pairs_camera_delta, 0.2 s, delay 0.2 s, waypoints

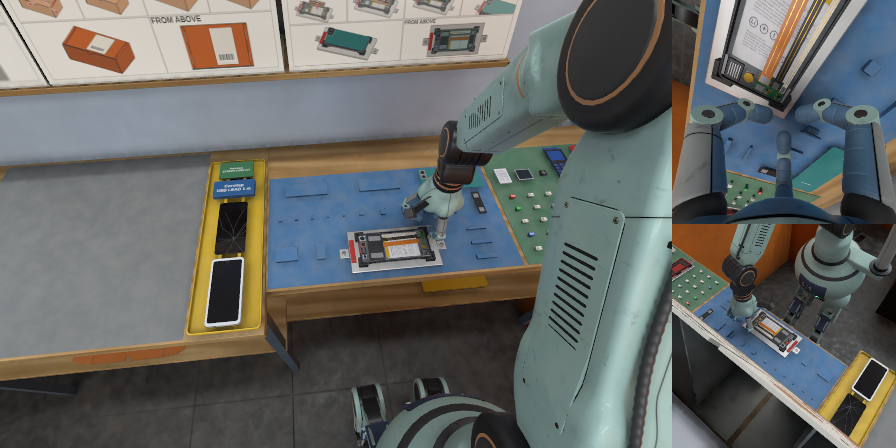R 218 -3 745, -1 53 85, -10 -84 53, 28, tips 0 -22 132, 19 11 133, -19 11 132. Base. Camera 1488, 0 -53 -85

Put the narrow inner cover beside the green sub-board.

position x=+88 y=-30 z=+18 rotation rx=+0.1 ry=+0.3 rz=-0.2 grip=+1 thumb thumb_x=+0 thumb_y=+0 thumb_z=+0 index index_x=+0 index_y=+0 index_z=+0 middle middle_x=+0 middle_y=+0 middle_z=+0 | base forward=+0 left=+0 turn_left=+0.0
